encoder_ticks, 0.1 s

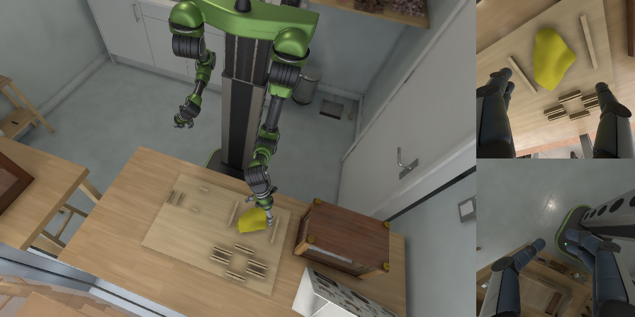R joints -10 -51 135 -40 -86 -118, 111 -296 835, -33 -13 -93, -56 83 9, 31, tips 0 -25 145, 12 24 146, -12 24 147. L joints 4 11 115 -32 -98 -136, 530 308 977, 2 0 -100, 50 87 1, 126, tips 0 74 146, 12 -74 147, -12 -73 147. Torso joints 646. Base. Camera 979 303 2038, -53 -14 -83, -35 94 6
1932,1463,3586,1597,1072,703,31,0,-25,145,12,24,146,-12,24,147,2092,2178,3355,1680,927,497,126,0,74,146,12,-74,147,-12,-73,147,646,0,0,2048

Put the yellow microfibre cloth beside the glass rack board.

1930,1463,3586,1597,1071,704,31,0,-25,145,12,23,146,-12,23,146,2165,2210,3406,1711,878,468,126,0,75,145,12,-74,147,-12,-74,147,646,0,0,2048
